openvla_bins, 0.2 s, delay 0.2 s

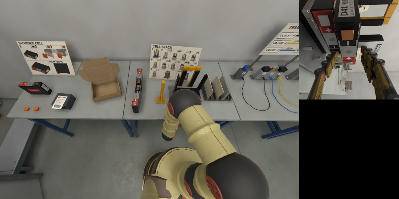R 292 40 879, 62 -68 39, -1 -51 -86, 61. Base. Camera 896, 0 -50 -86

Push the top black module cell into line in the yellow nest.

128 123 121 128 128 128 119 128 128 128
